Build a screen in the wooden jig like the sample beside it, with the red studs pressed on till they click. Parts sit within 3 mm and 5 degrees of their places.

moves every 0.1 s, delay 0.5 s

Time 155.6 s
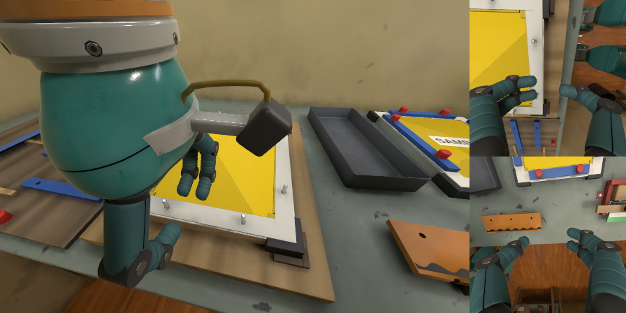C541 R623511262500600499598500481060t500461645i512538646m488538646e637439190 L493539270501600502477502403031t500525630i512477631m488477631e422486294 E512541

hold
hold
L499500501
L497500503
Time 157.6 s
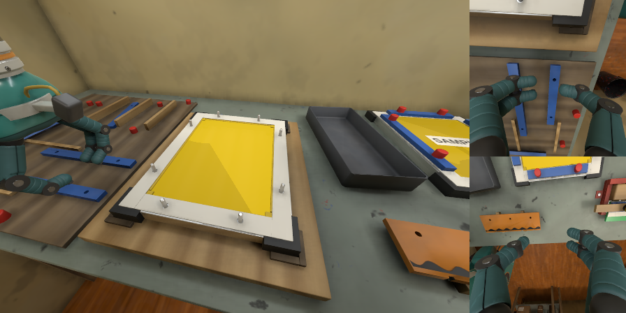C541 R623511262500600499598500481060t500461645i512538646m488538646e638439190 L440547292501600502480502402031t500525630i512477631m488477631e377467264 E512541

hold
L500500500
hold
L500501500
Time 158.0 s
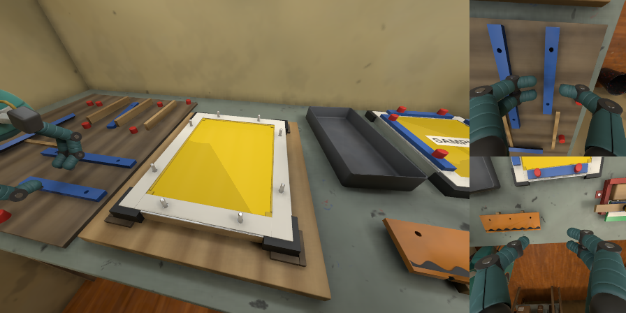C541 R623511262500600499598500481060t500461645i512538646m488538646e638439190 L428551292501600503480503402031t500525630i512477631m488477631e371460254 E512541

L500505499
L501510499
L500514499e503507505
L500515500
L500512500
L500510500t500496500i500504500m500504500
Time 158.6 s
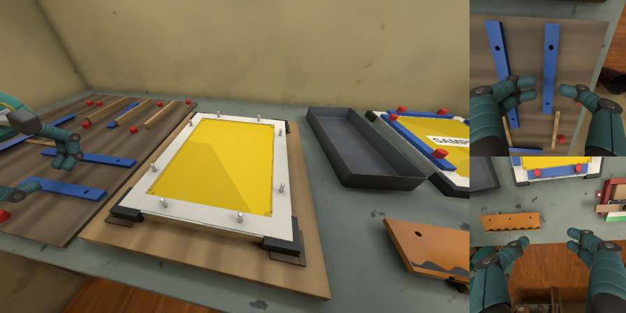C541 R623511262500600499598500481060t500461645i512538646m488538646e638439190 L427551292501600503480503402031t500525630i512477631m488477631e371460254 E512541

L500506500500499500500i500505500m500505500
L500504500t500496500i500505500m500505500
Lt500497500i500505500m500505500
Li500505500m500505500
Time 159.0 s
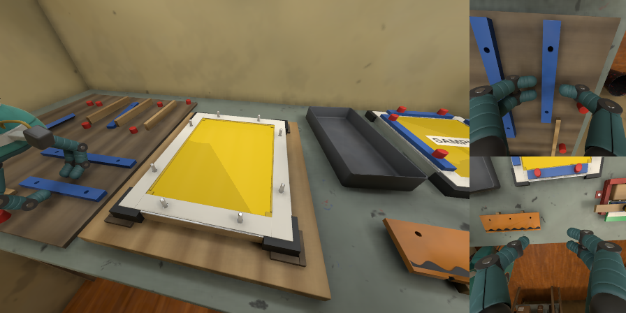C541 R623511262500600499598500481060t500461645i512538646m488538646e638439190 L428557292501600503480503402031t500525630i512477631m488477631e371463256 E512541

Lt500497500i500505500m500505500
Li500505500m500505500
Lt500498499i500502499m500502499
Lt500491496i500507496m500507496
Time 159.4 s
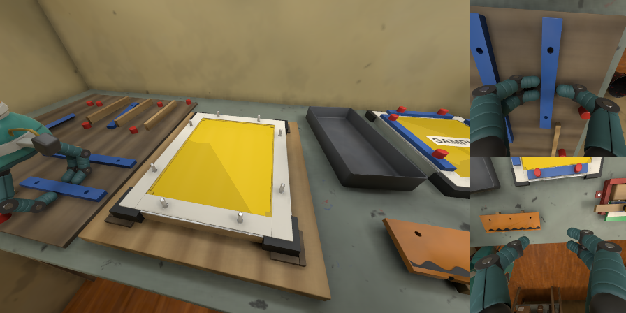C541 R623511262500600499598500481060t500461645i512538646m488538646e638439190 L427559292501600502481503402022t500521629i512481631m488482631e372465256 E512541

Lt500485491i500512492m500512492
Lt500484490i500513492m500513492
L500499500t500483490i500515492m500515492
L501492500m500515493
L505483499
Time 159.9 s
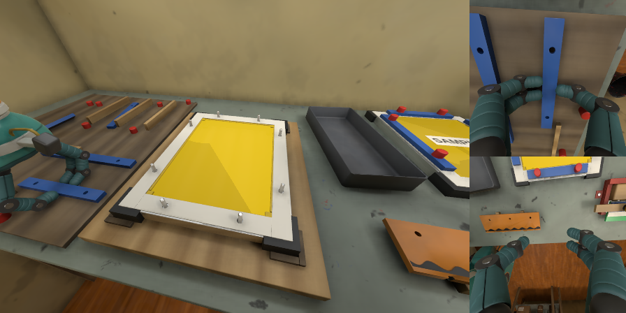C541 R623511262500600499598500481060t500461645i512538646m488538646e638439190 L427559292501600503481503402017t500519629i512486631m488486631e372465256 E512541

L517473496
L532466493
L548469489499500501500
L559477486
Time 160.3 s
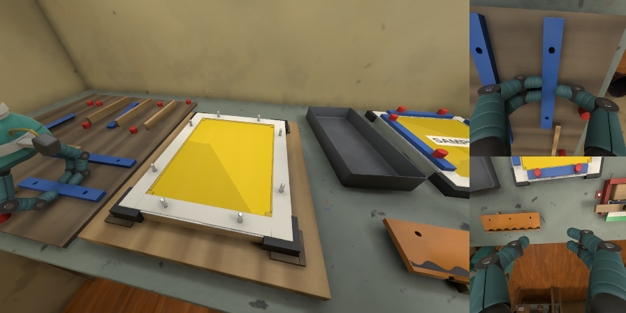C541 R623511262500600499598500481060t500461645i512538646m488538646e638439190 L427559292501600502481503402015t500518628i512486630m488486630e372465256 E512541

L564488486e538531547
L565496486e548533549
L565499485499500501500
L564500484
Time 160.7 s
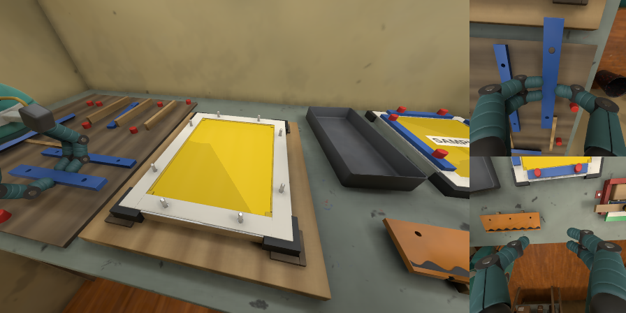C541 R623511262500600499598500481060t500461645i512538646m488538646e638439190 L437547290501600503481503402014t500518629i512487630m488487630e373462258 E512541

L561500486
L555500487
L541500489
L529500492
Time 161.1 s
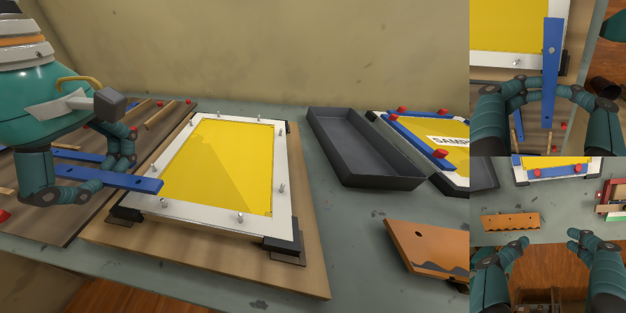C541 R623511262500600499598500481060t500461645i512538646m488538646e638439190 L464543284500600502481502402014t500518629i512487630m488487630e388474276 E512541

L516501496
L507503499
L501504500
L500505500
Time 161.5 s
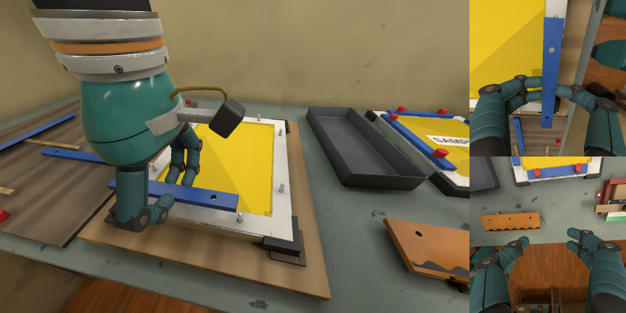C541 R623511262500600499598500481060t500461645i512538646m488538646e638439190 L489542278499600501481501402014t500518629i512487630m488487630e414486291 E512541

hold
L500502500
hold
hold
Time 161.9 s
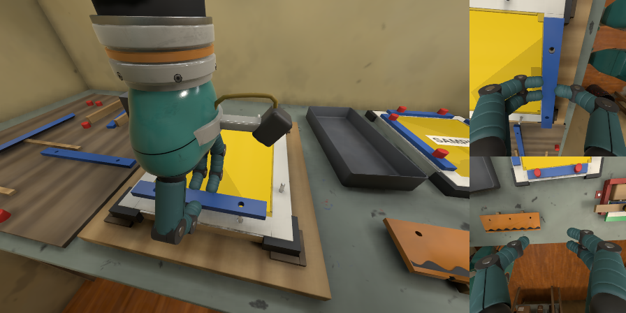C541 R623511262500600499598500481060t500461645i512538646m488538646e638439190 L495543277499600501481501402014t500518629i512487630m488487630e423488293 E512541

hold
L500500500500501501500
L500502500
L500504499
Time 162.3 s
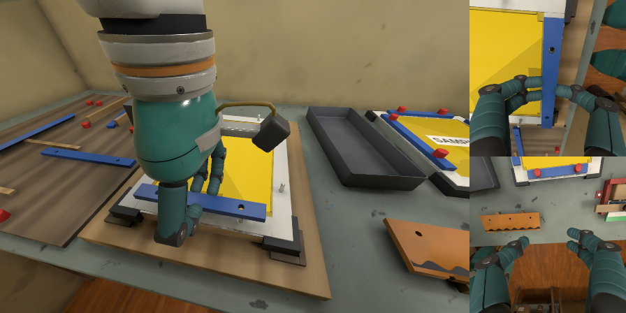C541 R623511262500600499598500481060t500461645i512538646m488538646e638439190 L495545276499600501481501402014t500518629i512487630m488487630e423489293 E512541

L500504499500500501500
L500503500
L500503500500500500500
L500503500499500499500
L500504500
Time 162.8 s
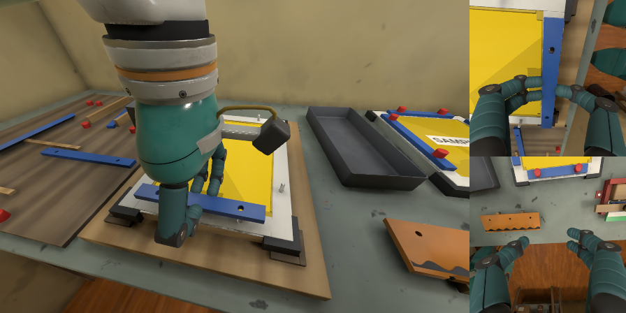C541 R623511262500600499598500481060t500461645i512538646m488538646e638439190 L495545277498600501480501402014t500518629i512487630m488487630e424489293 E512541

L500505500500500499500
L500505500
L499505500
L500505500
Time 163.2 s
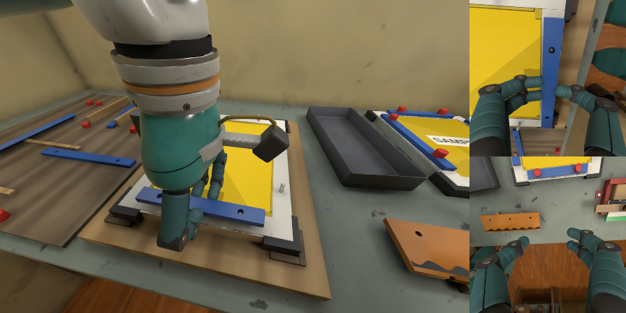C541 R623511262500600499598500481060t500461645i512538646m488538646e638439190 L495547276498600501480500402014t500518629i512487630m488487630e424490293 E512541

L500504500
L500502500
L500501500
hold
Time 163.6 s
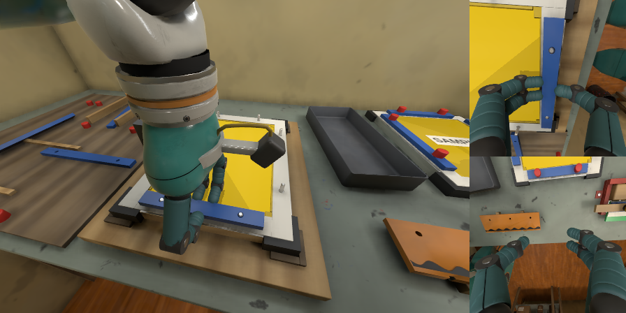C541 R623511262500600499598500481060t500461645i512538646m488538646e638439190 L495549276499600500480500402014t500518629i512487630m488487630e423491292 E512541

hold
L500501500t500491495i500507497m500508496
Lt500500501i500501500m500501500
Lt500502500i500499500m500499500
Lt500503500i500497500m500497500
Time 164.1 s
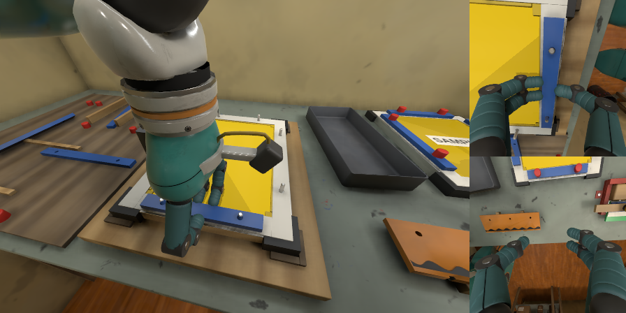C541 R623511262500600499598500481060t500461645i512538646m488538646e638439190 L495550276499600500480500402014t500518629i512487630m488487630e423492292 E512541

Lt500503500i500496500m500496500
Lt500506500i500491500m500491500
L500501500i500490500m500490500
Lt500502501i500491501
Lm500494501
L499495501t500499500
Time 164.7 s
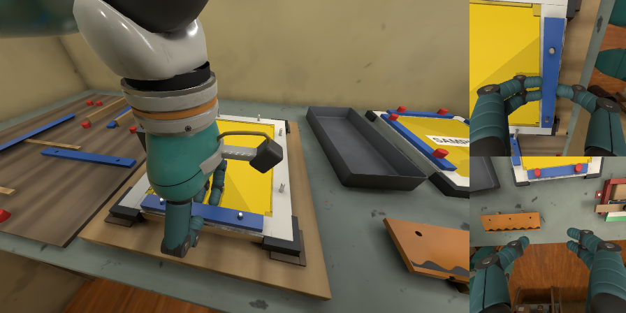C541 R623511262500600499598500481060t500461645i512538646m488538646e638439190 L495550276499600500480500402018t500520629i512485630m488485630e423492292 E512541

L498488501500499500500m500498501
L489483506500496500500i500501501m500501501
L476482512500492500500i500502500m500503500
L462487519500486500500i500503500e458480489
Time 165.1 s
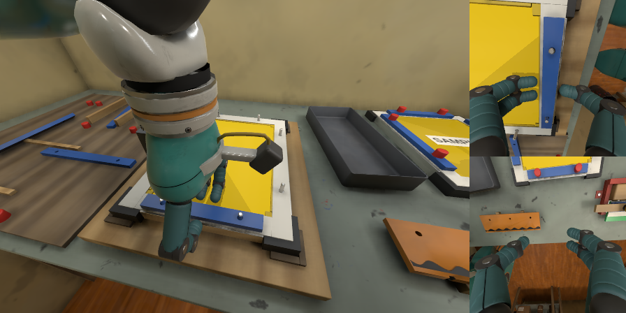C541 R623511262500600499598500481060t500461645i512538646m488538646e638439190 L495551276499600500480500402032t500526629i512477630m488477630e423492292 E512541

L451495524500482500500e447479481
L445499527500480500500
L444501527500480500500
L444500528500480500500
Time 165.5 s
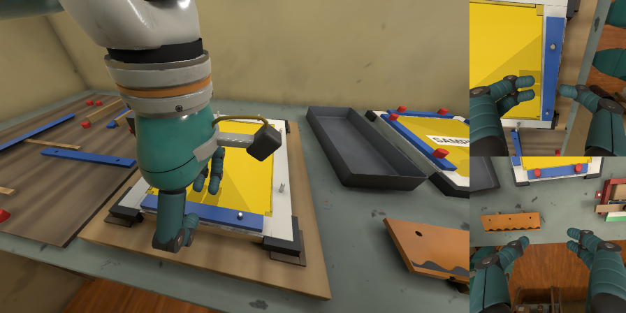C541 R623511262500600499598500481060t500461645i512538646m488538646e638439190 L493546277499600500483500402034t500525629i512474631m488474631e420490292 E512541

L444500528501480500500
L444500528501480500500
L444500528500479500500
L444500528500479500500
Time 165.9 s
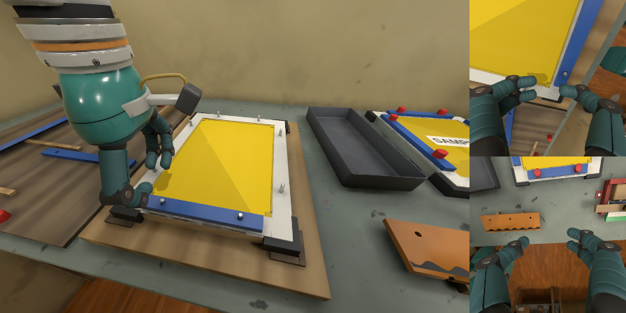C541 R623511262500600499598500481060t500461645i512538646m488538646e638439190 L474543287499600500507500400031t500525629i512477631m488477631e400482285 E512541

L444500528501480501500
L444500528501480501500
L444500528500480500500
L444500528501480500500e495488491
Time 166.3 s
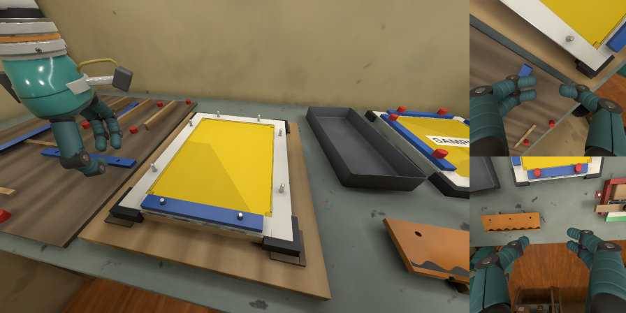C541 R623511262500600499598500481060t500461645i512538646m488538646e638439190 L449543299499600501536501407031t500525629i512477631m488477631e382472271 E512541

L444500528501480501500
L444500528501479501500
L444500528501479500500
L445501527501480500500
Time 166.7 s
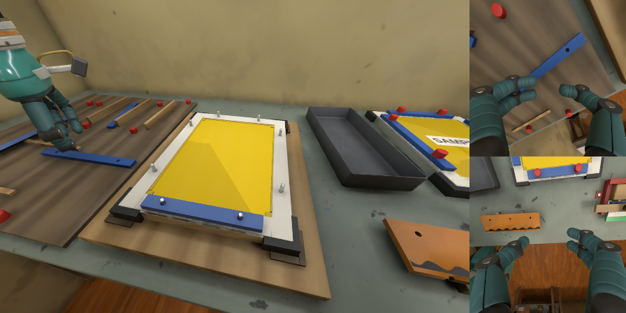C541 R623511262500600499598500481060t500461645i512538646m488538646e638439190 L425543311498600501563501422031t500525629i512477631m488477631e374465261 E512541

L448503526500482501500
L456508522500484501500
L466512518501487501500
L478513511501492501500
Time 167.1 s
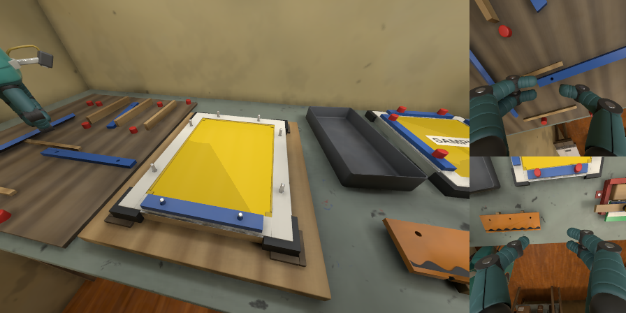C541 R623511262500600499598500481060t500461645i512538646m488538646e638439190 L401543323498600501583502445031t500525629i512477631m488477631e373462258 E512541

L488511506500496501500
L495507502
hold
hold
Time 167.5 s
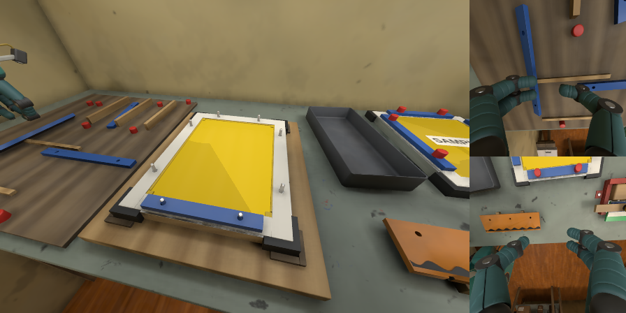C541 R623511262500600499598500481060t500461645i512538646m488538646e638439190 L379545334498600500595502469031t500525629i512477631m488477631e375466262 E512541

L500505501
L501511502
L501515502
L500515501
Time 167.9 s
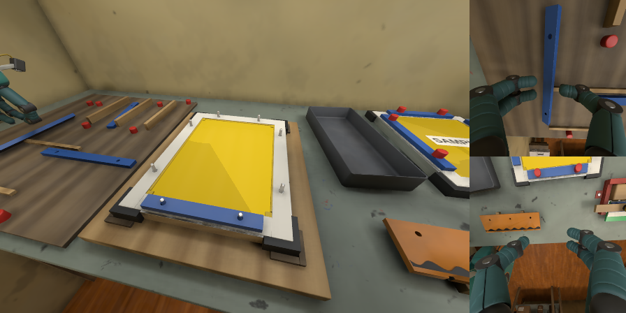C541 R623511262500600499598500481060t500461645i512538646m488538646e638439190 L372549337498600500597502477031t500525629i512477631m488477631e377471265 E512541

L500513500
L500510500
L499506501
L498504501
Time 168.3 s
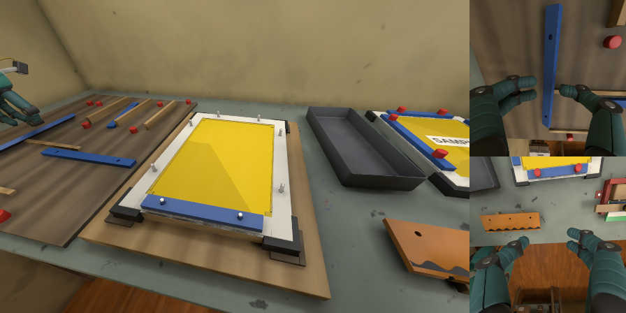C541 R623511262500600499598500481060t500461645i512538646m488538646e638439190 L372551337497600500597503477031t500525629i512477631m488477631e378472266 E512541

L496502501
L494501501
L494500501
L494499501
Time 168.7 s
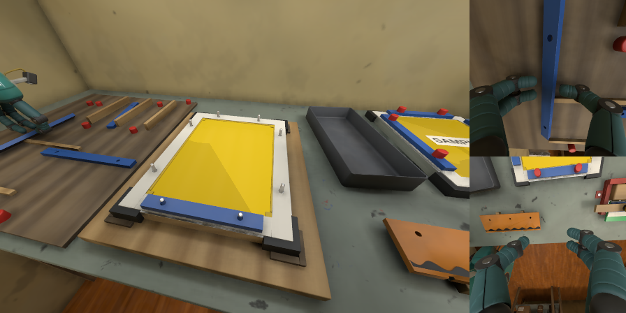C541 R623511262500600499598500481060t500461645i512538646m488538646e638439190 L372557337497600500597503477031t500525629i512477631m488477631e379475267 E512541

L496499501
hold
L500497500
L501493500
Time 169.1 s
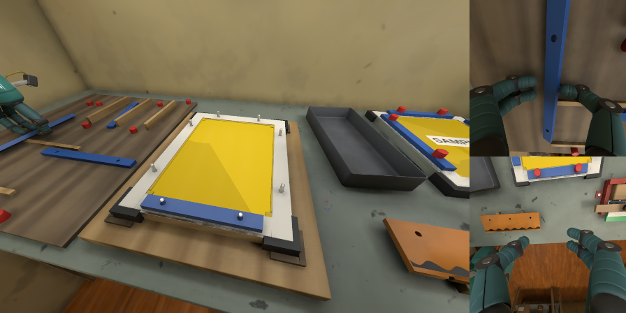C541 R623511262500600499598500481060t500461645i512538646m488538646e638439190 L371558338497600500597503477031t500525629i512477631m488477631e380477267 E512541

L503488500
L504486499
L504489499
L502493500
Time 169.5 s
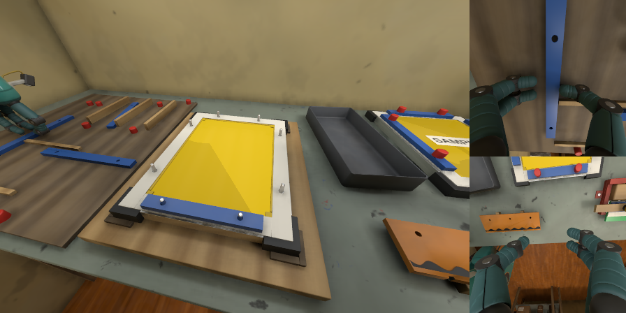C541 R623511262500600499598500481060t500461645i512538646m488538646e638439190 L369558338497600500597503477031t500525629i512477631m488477631e380477268 E512541

hold
L500499500
hold
hold
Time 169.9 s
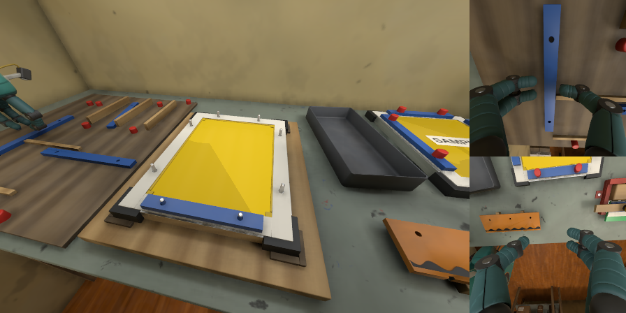C541 R623511262500600499598500481060t500461645i512538646m488538646e638439190 L370554338497600500597503477031t500525629i512477631m488477631e379474267 E512541

L501505500501498500500
L501511500501496500500e501501502
L501514500500497500500
L500514500500498500500
L500512499
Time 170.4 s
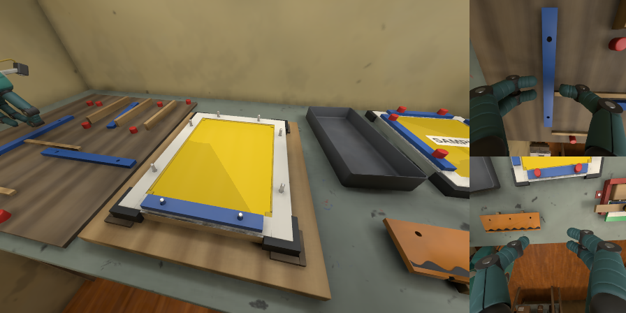C541 R623511262500600499598500481060t500461645i512538646m488538646e638439190 L371552338497600500597503477031t500525629i512477631m488477631e378473266 E512541

L500509500t500497500i500504500m500504500
L500506500t500496500i500505500m500505500
L500504500i500505500m500505500
Lt500497501i500505500m500505500
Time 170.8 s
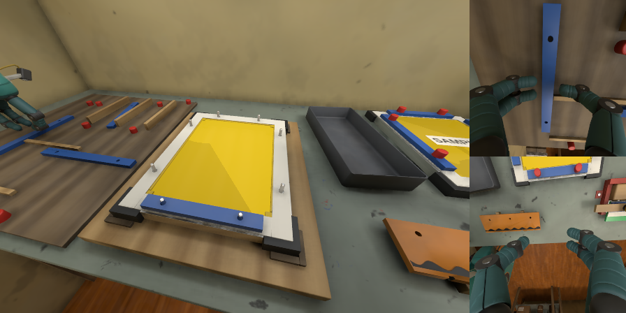C541 R623511262500600499598500481060t500461645i512538646m488538646e638439190 L371555338497600501598503481031t500525629i512477631m488477631e379474267 E512541

Lt500497501i500505500m500505500
Li500505500m500505500
Lt500497501i500500499m500500499
Lt500501500i500501499m500501499
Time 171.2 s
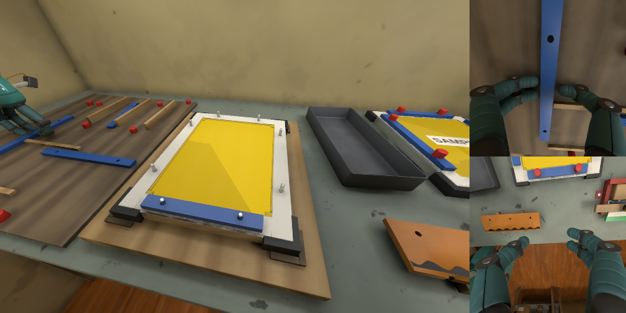C541 R623511262500600499598500481060t500461645i512538646m488538646e638439190 L371559338497600501598503482026t500523629i512480631m488479631e380476267 E512541

Lt500494497i500506497m500506497
Lt500488493i500512494m500512494
Lt500484490i500515492m500515492
L500500499t500485491
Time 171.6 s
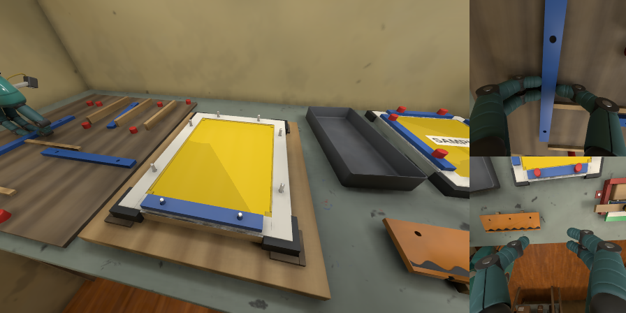C541 R623511262500600499598500481060t500461645i512538646m488538646e638439190 L371559338497600501598503482018t500519629i512485631m488484631e380476267 E512541

L501493499t500484491i500514493m500514493
L503484499500503500500
L512472498500510500500
L522465494500519500500
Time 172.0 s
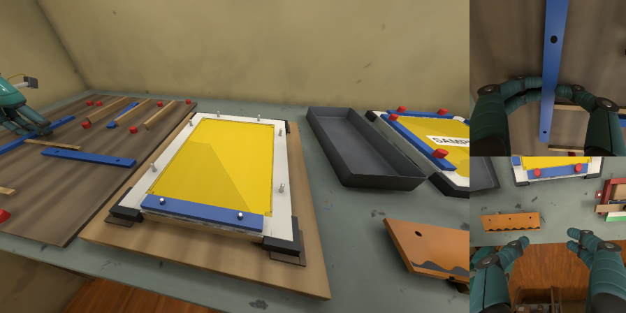C541 R623511262500600499598500481060t500461645i512538646m488538646e638439190 L371559338497600501598503482015t500518628i512486630m488486630e380476267 E512541

L533467491500528500500
L540475490499535500500
L543487489499538500500
L544496489500539500500
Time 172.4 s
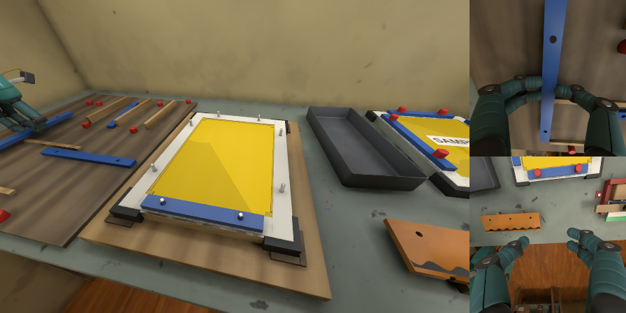C541 R623511262500600499598500481060t500461645i512538646m488538646e638439190 L372555337497600501598503478015t500517628i512486630m488486630e379474266 E512541

L544500488499538500500
L544500489499538500500
L544500489499538499500e504500506
L544500489500539500500
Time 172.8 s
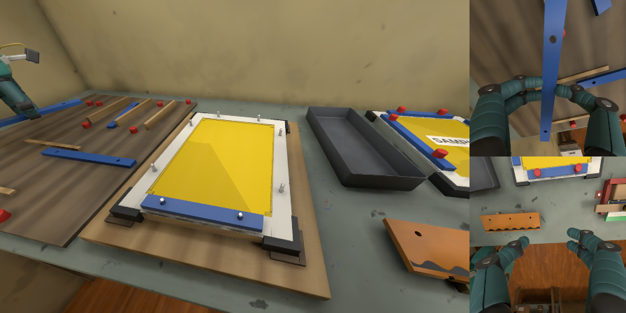C541 R623511262500600499598500481060t500461645i512538646m488538646e638439190 L387543334498600502579503439015t500517629i512486630m488486630e375466262 E512541

L544499489500539500500
L543500488499538500500
L543500489499538499500
L544500489499538500500
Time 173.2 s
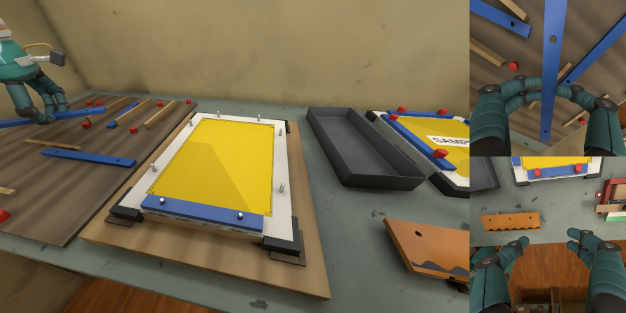C541 R623511262500600499598500481060t500461645i512538646m488538646e638439190 L406543329498600502533503406015t500517629i512486630m488486630e375465262 E512541

L544500489500538500500
L544500489500539500500
L543500488500539500500e518507518
L543500489500538500500e520506519
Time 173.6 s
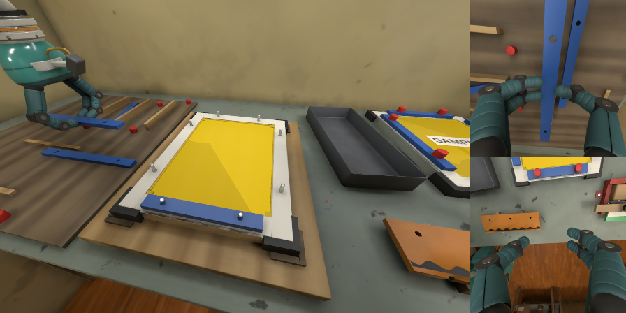C541 R623511262500600499598500481060t500461645i512538646m488538646e638439190 L425543324500600502476502403015t500517629i512486630m488486630e378467266 E512541

L544500489500538500500
L544500489500538500500
L540499490500536500500
L536500491500532500500
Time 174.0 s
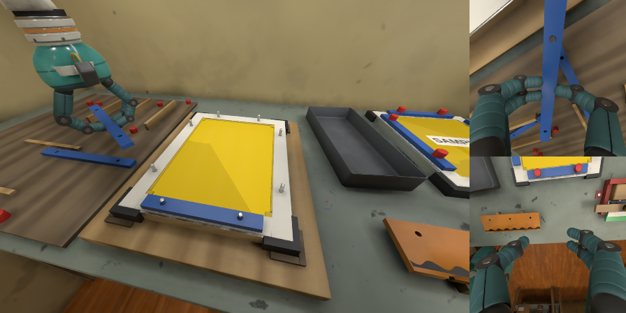C541 R623511262500600499598500481060t500461645i512538646m488538646e638439190 L444543319501600502427502432015t500517629i512486630m488486630e384472273 E512541

L528500493500525500500
L520500495500517500500
L511501497500509500500
L504503499500504500500
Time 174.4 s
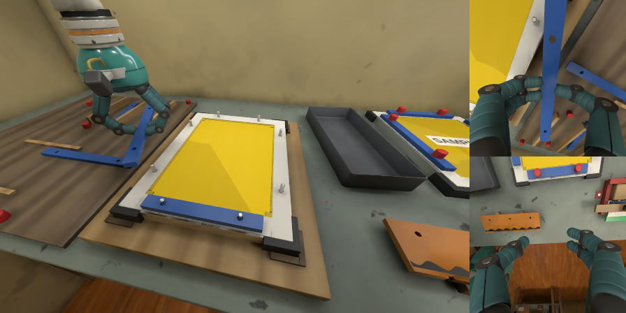C541 R623511262500600499598500481060t500461645i512538646m488538646e638439190 L462543315502600501402502482015t500517629i512486630m488486630e393475281 E512541

L501504500
L500505500
hold
L500502500
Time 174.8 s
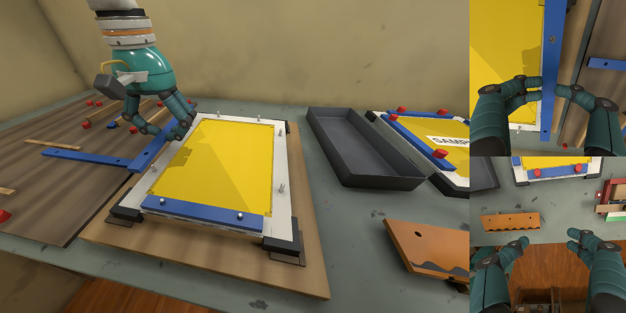C541 R623511262500600499598500481060t500461645i512538646m488538646e638439190 L473543312502600501401502515015t500517629i512486630m488486630e402478287 E512541

hold
hold
hold
L500500500
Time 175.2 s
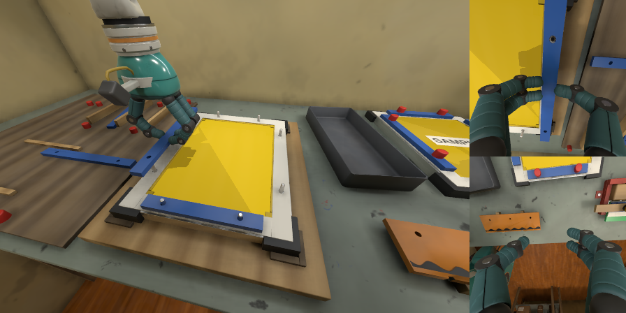C541 R623511262500600499598500481060t500461645i512538646m488538646e638439190 L474545312502600501402502517015t500517629i512486630m488486630e403479287 E512541

L500502499501501501500
L501503499501502502500
L501503500
L500502501
L500503500
L500504500
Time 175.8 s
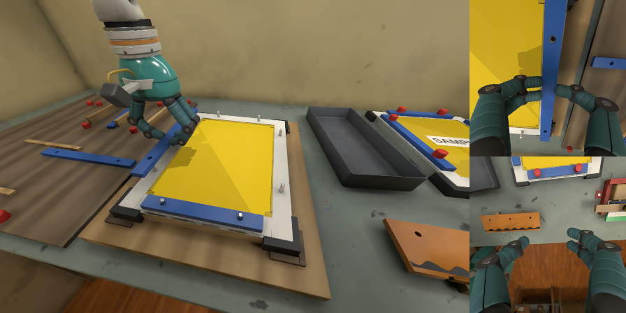C541 R623511262500600499598500481060t500461645i512538646m488538646e638439190 L474545312502600500402502517015t500517629i512486630m488486630e403479287 E512541

L500504500499500500500
L500504500
L500505500
L500505500
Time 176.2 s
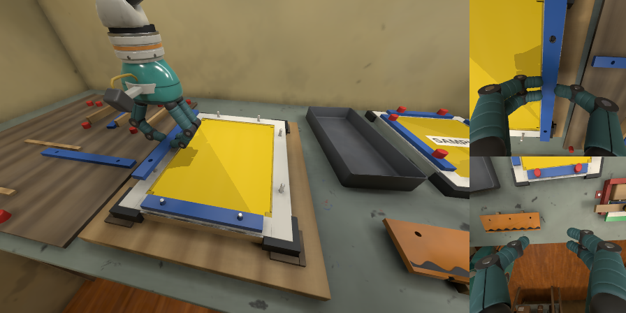C541 R623511262500600499598500481060t500461645i512538646m488538646e638439190 L474547312500600501402500519015t500517629i512486630m488486630e404480287 E512541

L500504500
L500504500
L500503500
hold
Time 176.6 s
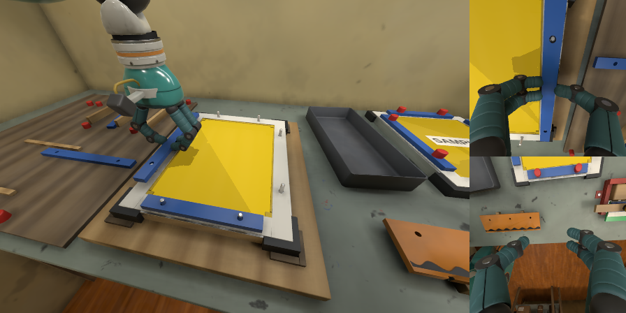C541 R623511262500600499598500481060t500461645i512538646m488538646e638439190 L474548312500600500402500519015t500517629i512486630m488486630e404481287 E512541

hold
L500501500t500491496i500508497m500508497
Lt500500501i500501500m500501500
Lt500502500i500499500m500499500
